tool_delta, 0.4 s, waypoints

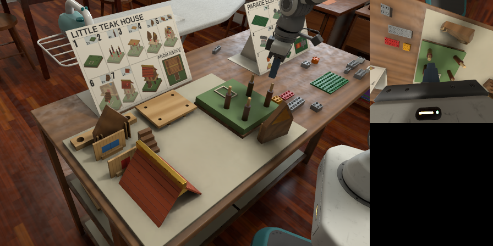R 307 471 802, -3 100 1, -48 -1 -88, 0. Base. Camera 651, 3 66 75, 100 -5 0

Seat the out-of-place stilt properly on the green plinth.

R508495525500503500500 B500500500
